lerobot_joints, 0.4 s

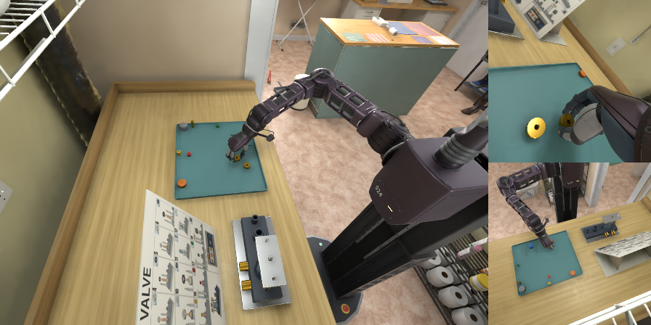R joints 107 70 -120 99 87 -39 11, 523 -309 40, 0 0 -100, 94 35 0, 19, tips 12 22 104, 20 53 105, 4 55 105, -8 33 49, -18 34 44. Torso joints 752. Base. Camera 656 282 723, -17 -63 -76, -98 16 9
{"j1.pos": 106.8, "j2.pos": 69.7, "j3.pos": -119.8, "j4.pos": 99.2, "j5.pos": 86.7, "j6.pos": -38.6, "j7.pos": 10.6, "grip.pos": 24, "thumb_x.pos": 12.4, "thumb_y.pos": 22.5, "thumb_z.pos": 104.1, "index_x.pos": 20.0, "index_y.pos": 52.8, "index_z.pos": 104.8, "middle_x.pos": 4.5, "middle_y.pos": 55.3, "middle_z.pos": 104.8, "ring_x.pos": -7.8, "ring_y.pos": 33.3, "ring_z.pos": 48.8, "little_x.pos": -18.0, "little_y.pos": 34.3, "little_z.pos": 43.6, "t1.pos": 752.4, "forward.pos": 0.0, "left.pos": 0.0, "turn_left.pos": 0.0}

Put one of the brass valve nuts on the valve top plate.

{"j1.pos": 111.7, "j2.pos": 61.3, "j3.pos": -118.3, "j4.pos": 108.1, "j5.pos": 81.7, "j6.pos": -43.8, "j7.pos": 25.5, "grip.pos": 4, "thumb_x.pos": 14.4, "thumb_y.pos": 41.5, "thumb_z.pos": 98.1, "index_x.pos": 18.6, "index_y.pos": 44.3, "index_z.pos": 102.3, "middle_x.pos": 4.5, "middle_y.pos": 45.3, "middle_z.pos": 101.3, "ring_x.pos": -8.8, "ring_y.pos": 34.3, "ring_z.pos": 47.9, "little_x.pos": -18.0, "little_y.pos": 35.1, "little_z.pos": 42.7, "t1.pos": 751.7, "forward.pos": 0.0, "left.pos": -0.1, "turn_left.pos": 0.0}
